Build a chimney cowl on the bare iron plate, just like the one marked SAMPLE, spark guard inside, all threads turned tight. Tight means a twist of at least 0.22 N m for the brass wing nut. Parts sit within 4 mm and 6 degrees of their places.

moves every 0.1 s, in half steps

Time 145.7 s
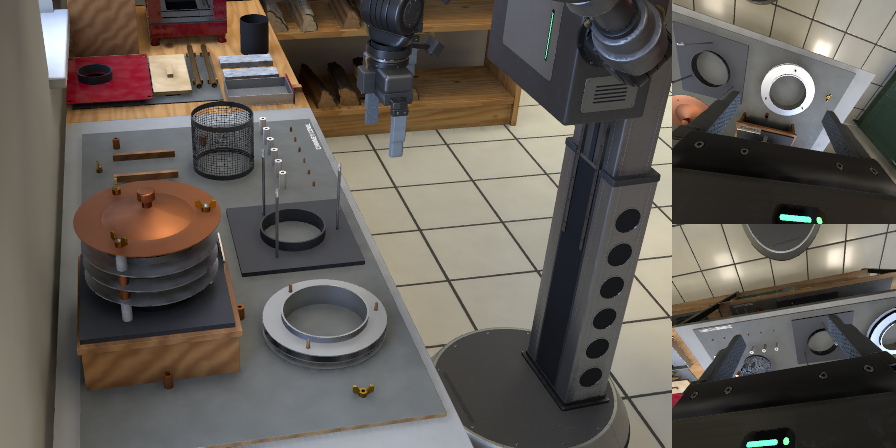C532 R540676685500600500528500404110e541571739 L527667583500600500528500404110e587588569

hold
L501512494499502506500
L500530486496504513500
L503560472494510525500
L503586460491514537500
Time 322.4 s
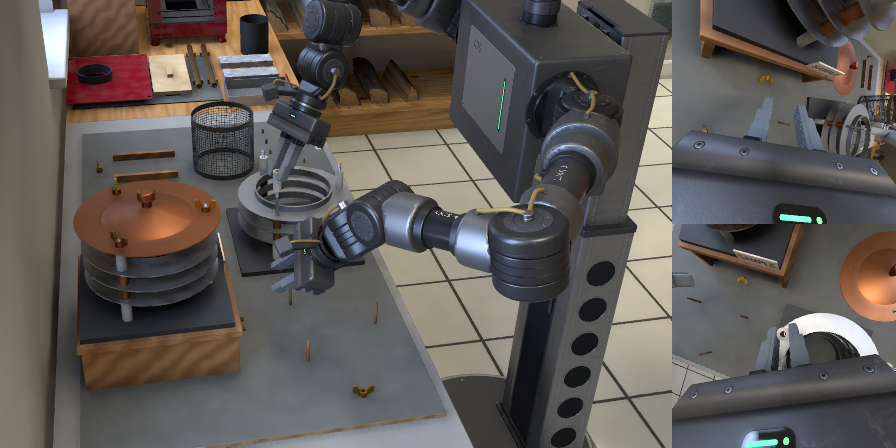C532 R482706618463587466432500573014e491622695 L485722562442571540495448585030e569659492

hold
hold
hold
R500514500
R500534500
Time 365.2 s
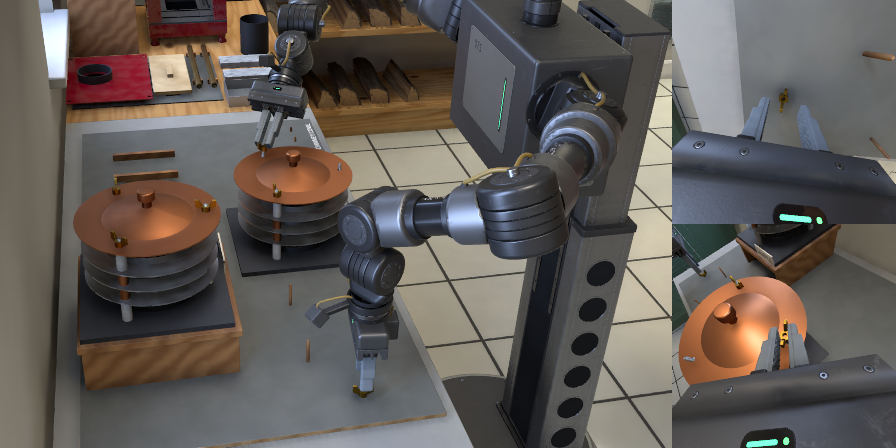C532 R473709656475557422405499530012e506647767 L522744526500600500490500599039e565646494

R496506499
hold
R498506498
R500506498
R502506498
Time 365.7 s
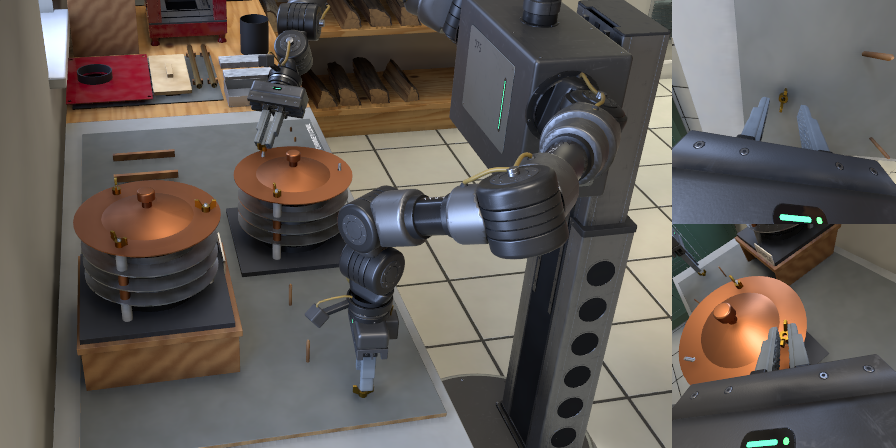C532 R473709656475558422405500530012e506647767 L522744526500600500490500599039e565646494

R504506501
R504506503
R501506504
hold
R499506504
R497506504
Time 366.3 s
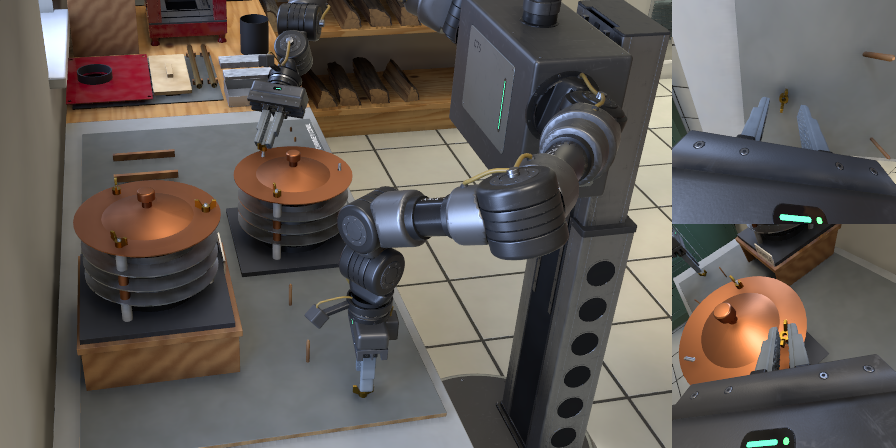C532 R473709656476558422404500530012e507647767 L522744526500600500489500599039e565646494

hold
R496506501
R498508502
R500512500
hold
hold
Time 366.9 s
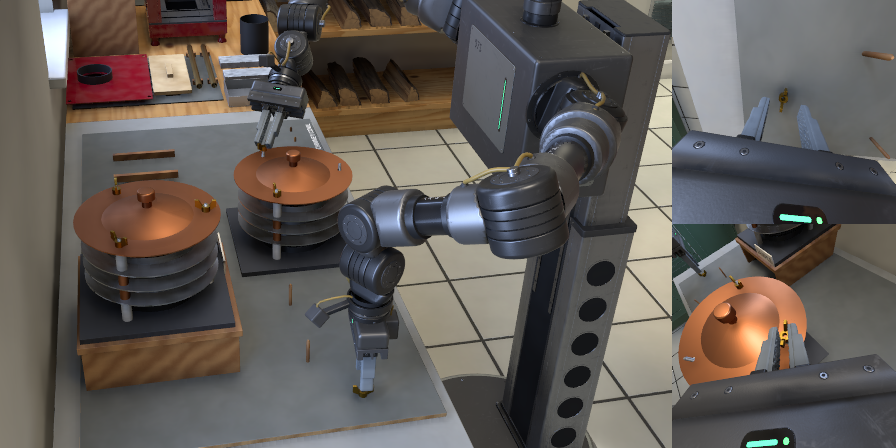C532 R473709656475557422405499530012e506647767 L522744526500600500490500599039e565646494

R501502508
R499492518
R499488530
R500490536
R500496524
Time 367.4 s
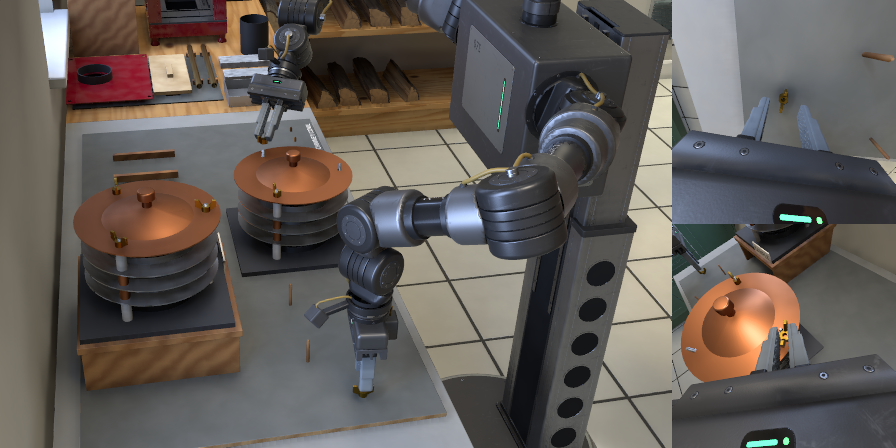C532 R473707662476558422405500530012e510647771 L522744526500600500490500599039e565646494

R500500510
hold
hold
hold
R502500488
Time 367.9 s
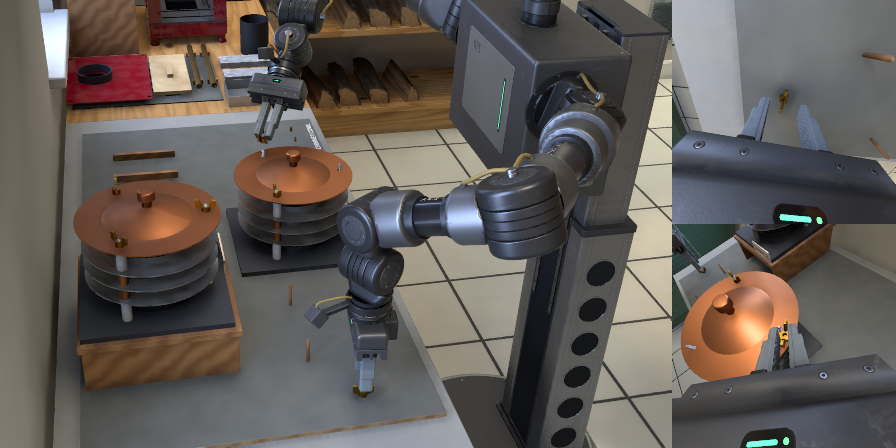C532 R473707662476558423404500530012e511647772 L522744526500600500490500599039e565646494

R500504476
R500506467
R499504469e478492474
R501502480
hold
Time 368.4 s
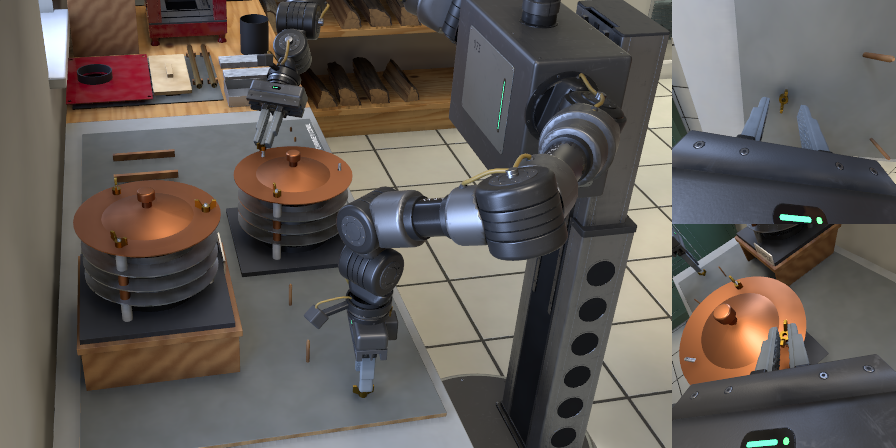C532 R473709656476559423404500530012e506646767 L522744526500600500490500599039e565646494

R502506500
R500512502
R498512502
hold
hold
hold
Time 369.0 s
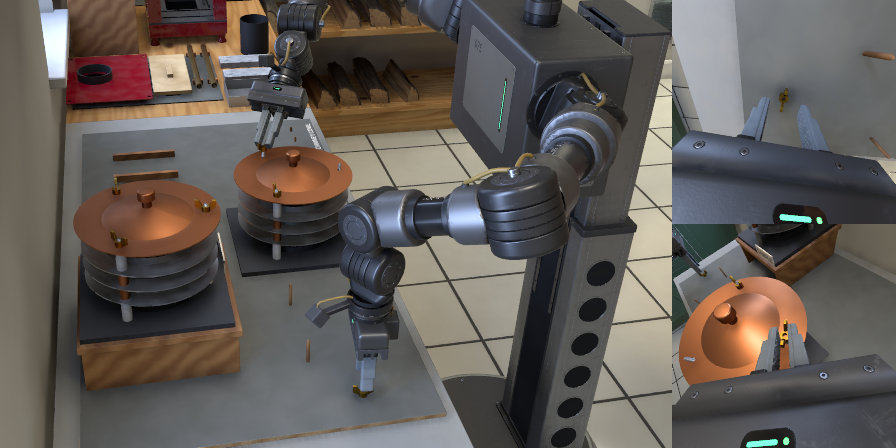C532 R473709656476557422404500530012e506647767 L522744526500600500490500599039e565646494

R498508500
R496506499
hold
R498506498
R500506498
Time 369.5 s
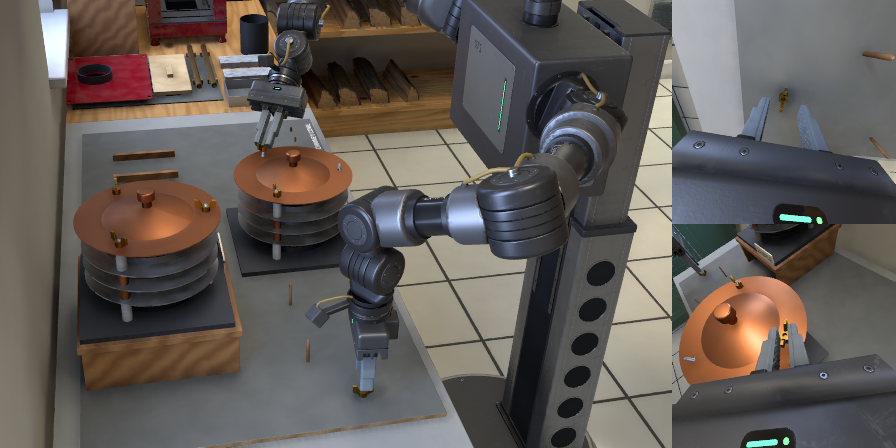C532 R473709656476558422405500530012e506647767 L522744526500600500490500599039e565646494

R502506498
R502506500
R502506502
R501506504
R499506504
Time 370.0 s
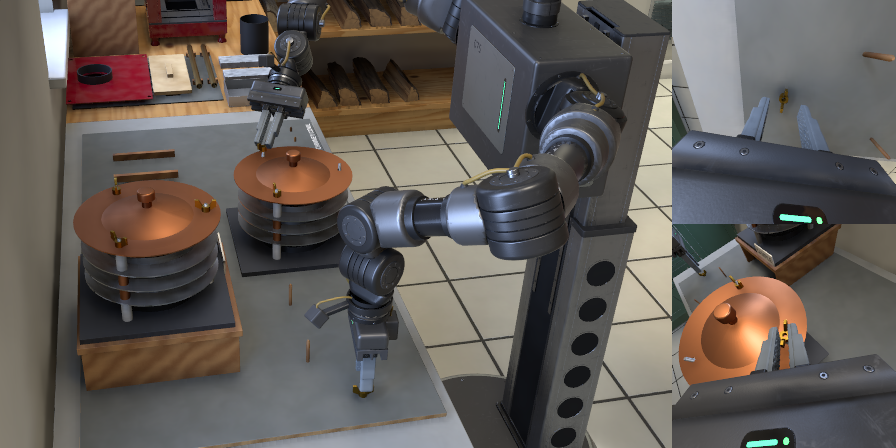C532 R473709656476558422405500530012e506647767 L522744526500600500489500599039e565646494

R497506504
hold
R496506501
R496506499
R498508500
R500512500
hold
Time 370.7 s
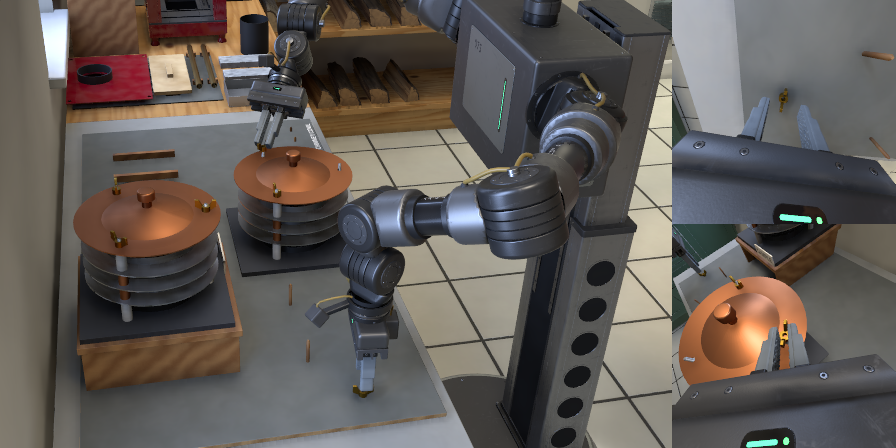C532 R473709656475557422405499530012e506647767 L522744526500600500490500599039e565646494

hold
R496508499
R494506499
R496506497
R499506496
R503506496
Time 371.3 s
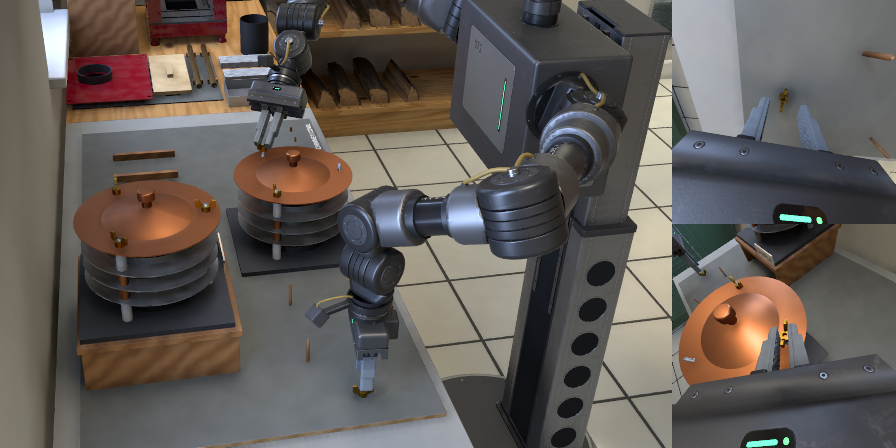C532 R473709656476558422405500530012e506647767 L522744526500600500490500599039e565646494

R504506499
R506506501
R505506505
R503506507
R499506508
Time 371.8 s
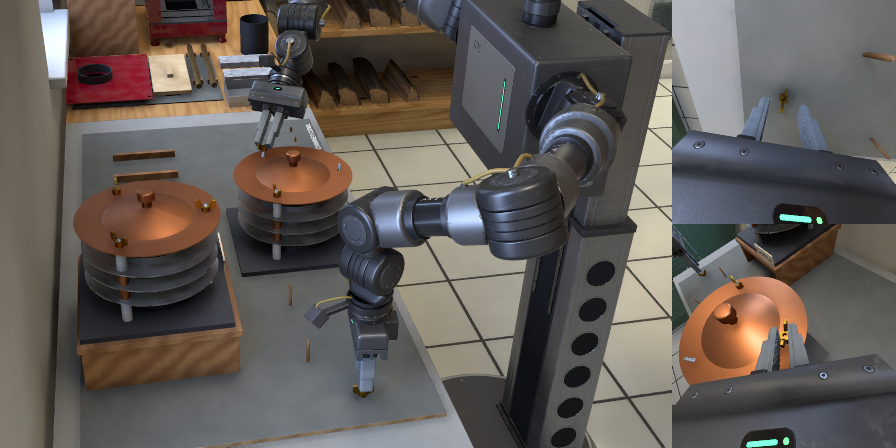C532 R473709656475558422405500530012e506647767 L522744526500600500489500599039e565646494

R497506506
R493506505502500498500
R494506501 L498500502
R494506499
R499504496 L500500500
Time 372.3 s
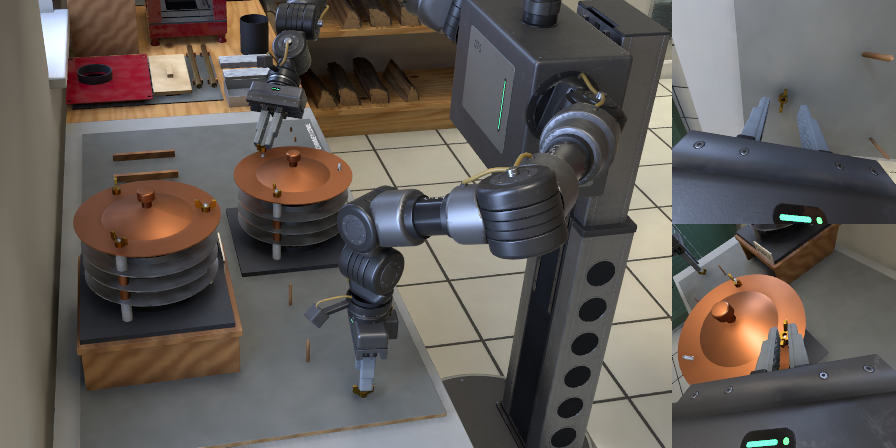C532 R473710656477559422404500529012e506647767 L522744526500600500490500599039e565646495

R501506496
hold
R500504498
hold
hold
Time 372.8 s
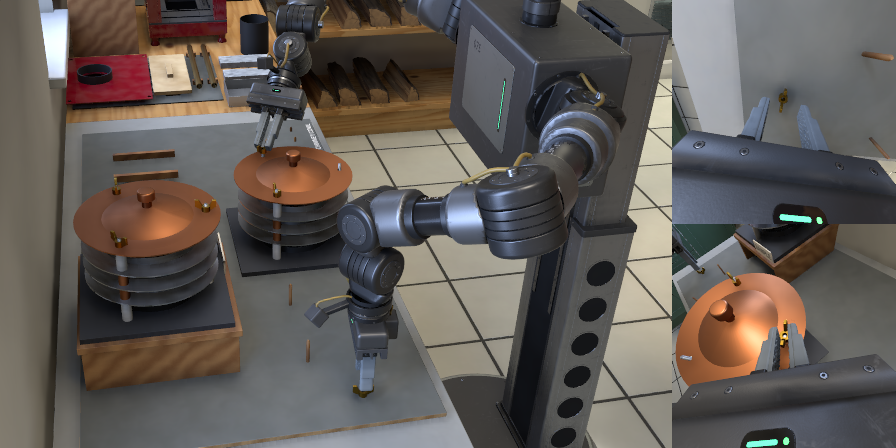C532 R473710656476559423404500530012e506647767 L522744526500600500490500599039e565646494

R500500498
R500504498
R500510498
R500514498500500500526
hold
hold
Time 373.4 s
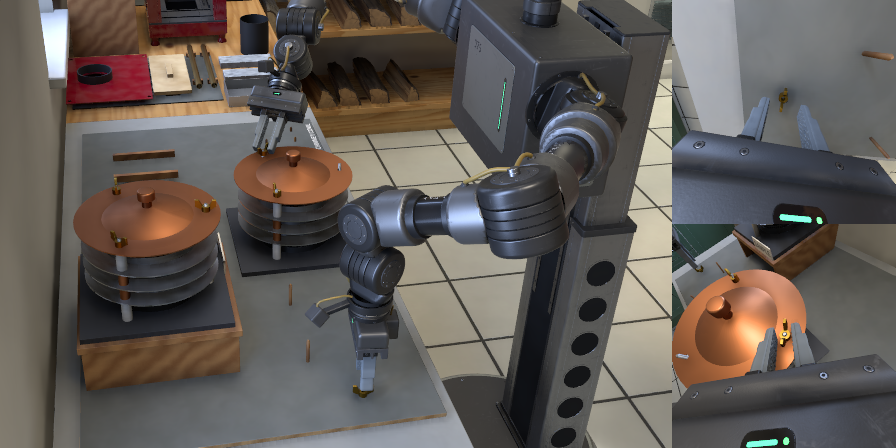C532 R473712656476559423404500530027e506648767 L522744526500600500490500599039e565646494

hold
hold
hold
R502498500506500499500
R500498500517500495500
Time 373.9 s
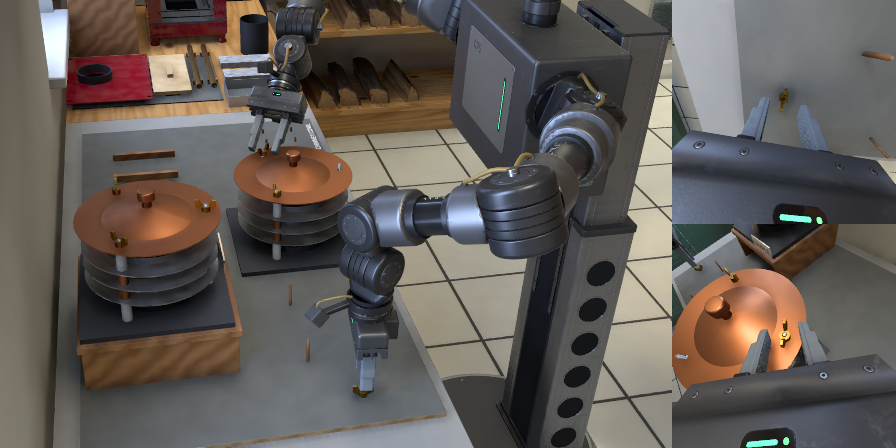C532 R473712656476561424404500530038e505648766 L522744526500600500489500599039e565646494

R498498500534498490500
R498498500552498483500e459398408
R498496502564500481500
R495494503569502480500
R495494505568502482500
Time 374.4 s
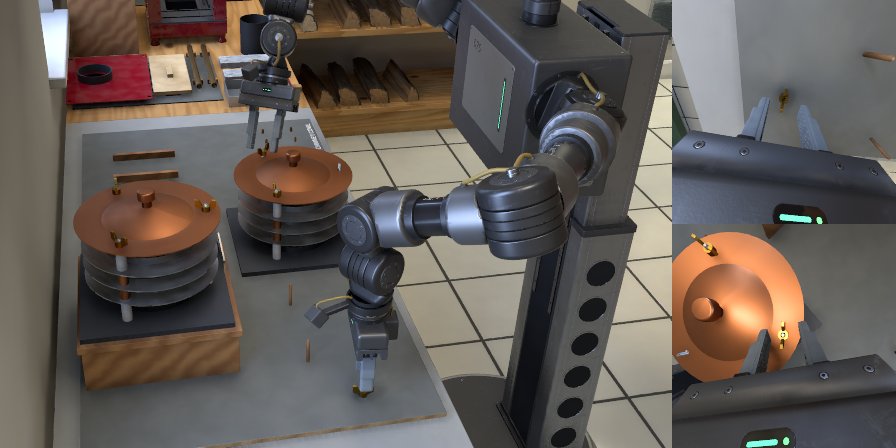C532 R473712657489591460404501529038e497626743 L522744526500600500489500599039e565646494

R495494505568500482500 L500500500
R497496506560500482500
R500496502547502486500
R500498502530500491500
R500500502515500497500
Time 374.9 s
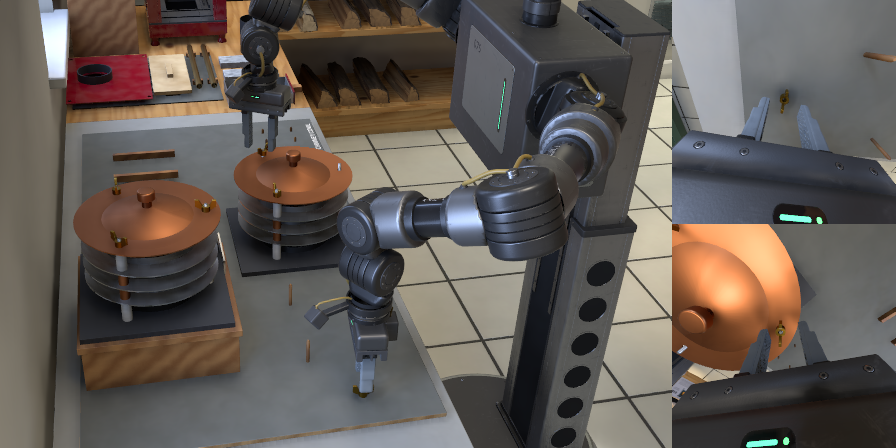C532 R472711657500600499404500529038e494614711 L522744525500600500490500599039e565646494

R499500504
hold
hold
R491502482e500498480
R481504470500502500500
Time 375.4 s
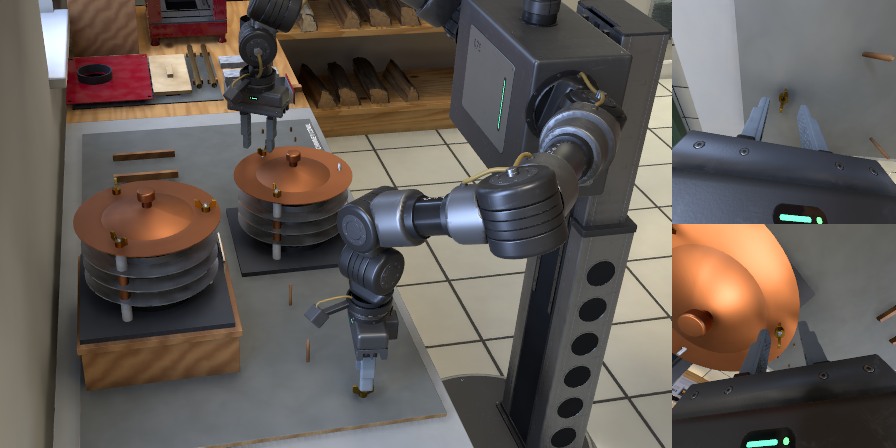C532 R471711656500600500404500530038e494614708 L522744526500600500490500599039e565646494

R472504475
R467502492500504500500
R466500508
R470500521e496510511
R482500533500502502500e494514532
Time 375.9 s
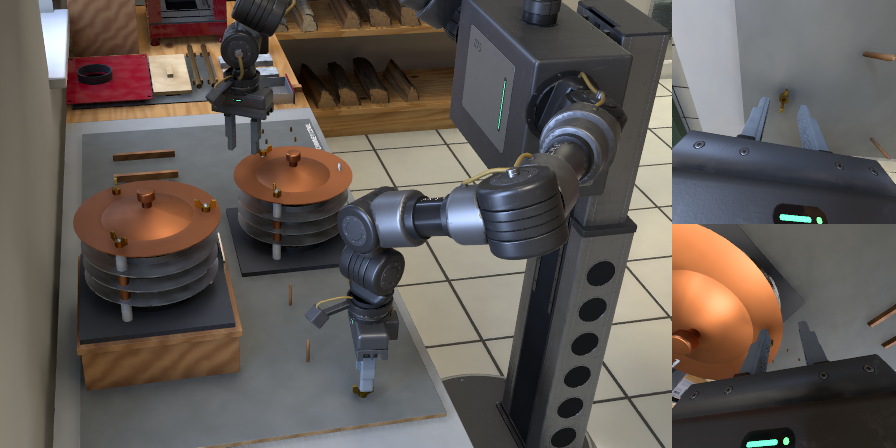C532 R463711656500600500405500532038e493616705 L522744526500600500490500599039e565646494

R497500542500504500500e496512544
R512500547
R523500543500502500500
R532500528500502500500
R537498511500502500500
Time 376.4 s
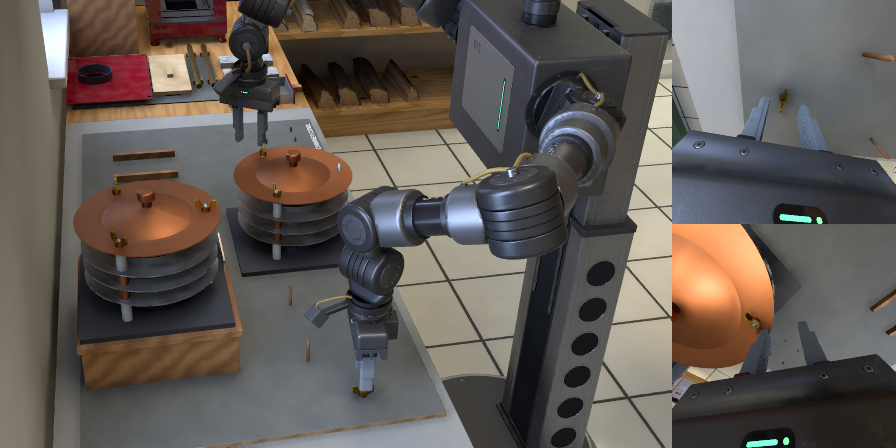C532 R468712665500600499406500534038e493617715 L522744526500600500490500599039e565646494

R536498492502502500500
R532500481502502500500
R520500467500502498500
R503500458500502498500
R488498455500502500500
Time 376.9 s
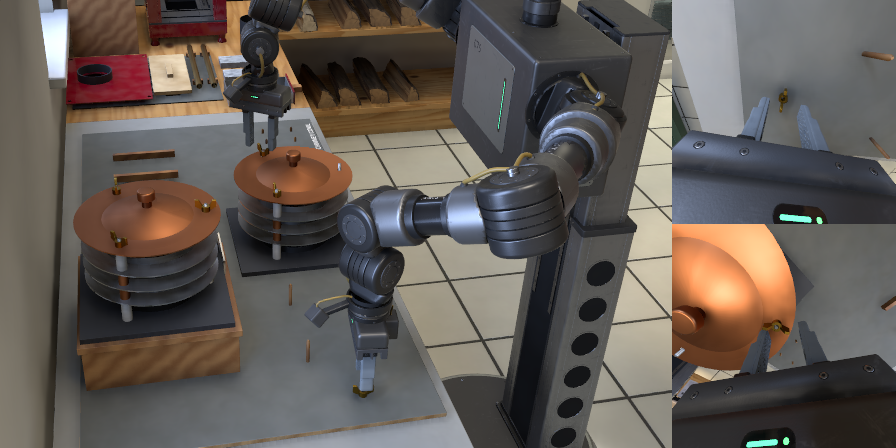C532 R472711659500600501407500537038e493617712 L522744526500600500490500599039e565646494

R477498455498502500500
R468500472498504500500
R465500494
R465500512500504502500
R472500523
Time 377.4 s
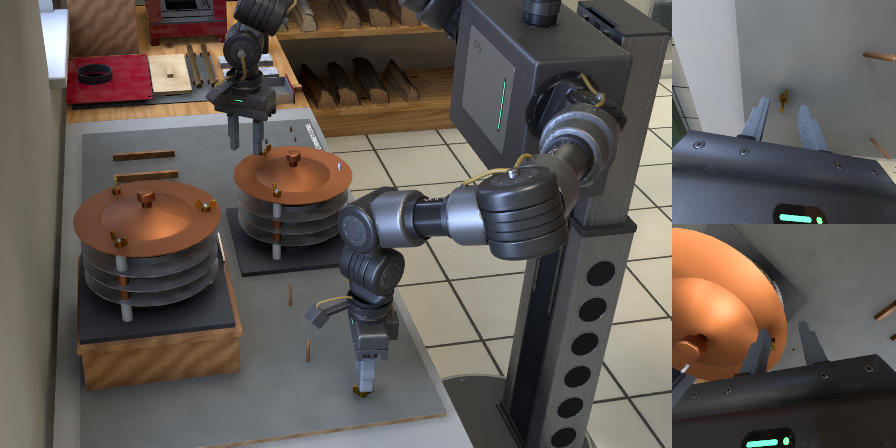C532 R465711655500600500408500539038e492618706 L522744526500600500490500599039e565646494

R484500536
R499500542500502500500
R516500546500504500500
R527500541
R534500528500502500500
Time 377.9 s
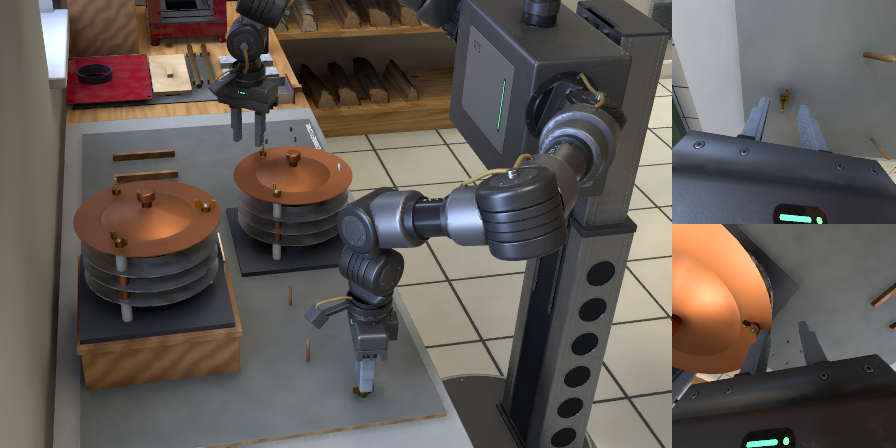C532 R467711664500600499409500541038e493618715 L522744526500600500489500599039e565646494

R535500508500502500500e506490513 L500498502
R535500488 L500500500
R530498477502502498500
R518498465500502498500
R501498458500504498500
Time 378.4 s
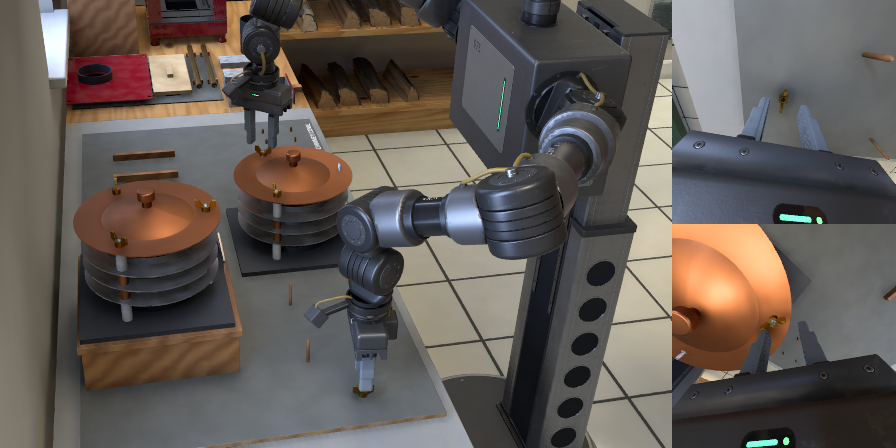C532 R473711661500600500410500543038e493616714 L522744526500600500490500599039e565646494

R485500457
R473500459498502500500
R466500474498502500500
R465500494500504500500
R467500515500504502500
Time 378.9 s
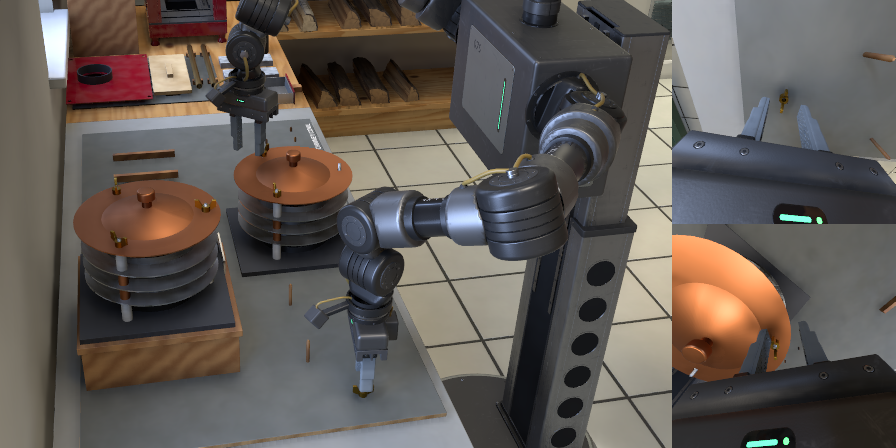C532 R466711654501600500411500546038e492618706 L522744526500600500490500599039e565646494

R473500526
R488500536500502500500
R503500543500502500500
R519500544500504500500
R530500540
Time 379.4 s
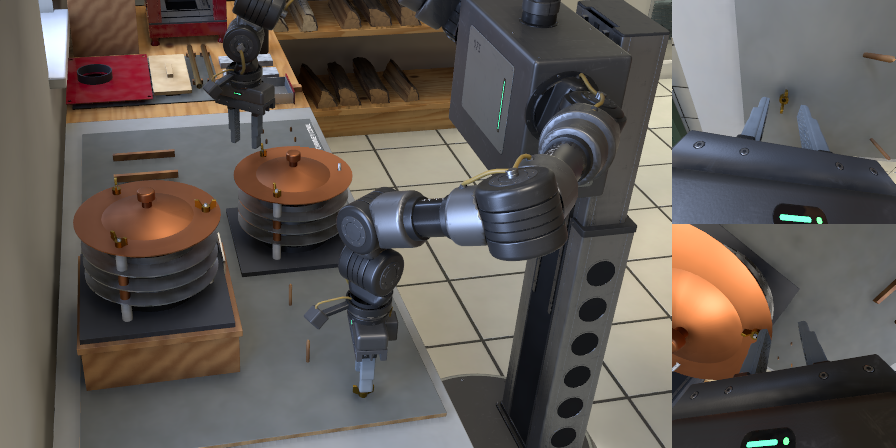C532 R465711663500600500412500548038e492618713 L522744526500600500489500599039e565646494

R536500525500502500500
R537498507500502500500
R533500487502504500500
R529500475e501492480
R514500464500502498500e500494467
